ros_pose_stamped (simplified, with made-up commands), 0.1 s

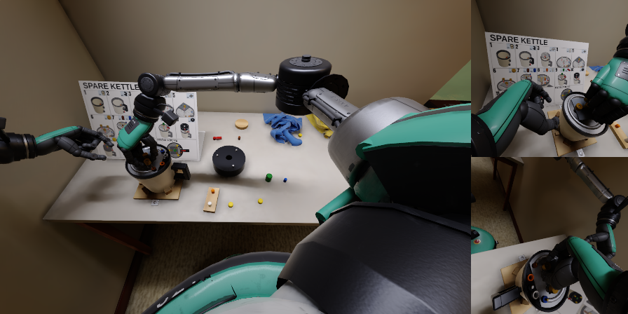R 485 14 169, 0 0 -100, -13 99 0, 11, tips 15 29 124, 17 64 125, 7 45 70, -10 42 61, -21 40 56. L 575 109 182, -34 -62 -70, -87 49 -1, 22, tips 15 -21 124, 15 -72 125, 6 -43 74, -10 -40 66, -21 -39 60. Base. Head -32 48. Camera 91 -42 567, 52 -35 -77, -53 -85 3
right_pose: {position: {x: 0.4847, y: 0.0136, z: 0.1691}, orientation: {x: -0.063, y: 0.998, z: -0.001, w: 0.001}}
right_gripper: {position: 0.0111}
right_thumb: {thumb_x: 0.0147, thumb_y: 0.0286, thumb_z: 0.1237}
right_index: {index_x: 0.0173, index_y: 0.0644, index_z: 0.1253}
right_middle: {middle_x: 0.0069, middle_y: 0.0450, middle_z: 0.0698}
right_ring: {ring_x: -0.0100, ring_y: 0.0418, ring_z: 0.0614}
right_little: {little_x: -0.0214, little_y: 0.0403, little_z: 0.0556}
left_pose: {position: {x: 0.5748, y: 0.1087, z: 0.1816}, orientation: {x: 0.464, y: -0.797, z: 0.199, w: 0.332}}
left_gripper: {position: 0.0215}
left_thumb: {thumb_x: 0.0151, thumb_y: -0.0214, thumb_z: 0.1241}
left_index: {index_x: 0.0153, index_y: -0.0725, index_z: 0.1252}
left_middle: {middle_x: 0.0064, middle_y: -0.0434, middle_z: 0.0740}
left_ring: {ring_x: -0.0096, ring_y: -0.0398, ring_z: 0.0664}
left_little: {little_x: -0.0210, little_y: -0.0387, little_z: 0.0600}
base: {forward: 0.0000, left: 0.0000, turn_left: 0.000}
head: {pan: -0.558, tilt: 0.838}

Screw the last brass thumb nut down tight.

right_pose: {position: {x: 0.4847, y: 0.0137, z: 0.1691}, orientation: {x: -0.063, y: 0.998, z: -0.002, w: 0.001}}
right_gripper: {position: 0.0047}
right_thumb: {thumb_x: 0.0025, thumb_y: 0.0336, thumb_z: 0.1238}
right_index: {index_x: 0.0291, index_y: 0.0592, index_z: 0.1253}
right_middle: {middle_x: 0.0069, middle_y: 0.0450, middle_z: 0.0689}
right_ring: {ring_x: -0.0101, ring_y: 0.0418, ring_z: 0.0615}
right_little: {little_x: -0.0210, little_y: 0.0404, little_z: 0.0556}
left_gripper: {position: 0.0217}
left_thumb: {thumb_x: 0.0156, thumb_y: -0.0214, thumb_z: 0.1241}
left_index: {index_x: 0.0152, index_y: -0.0724, index_z: 0.1252}
left_middle: {middle_x: 0.0064, middle_y: -0.0436, middle_z: 0.0737}
left_ring: {ring_x: -0.0097, ring_y: -0.0397, ring_z: 0.0664}
left_little: {little_x: -0.0207, little_y: -0.0387, little_z: 0.0600}
base: {forward: 0.0001, left: 0.0001, turn_left: 0.000}
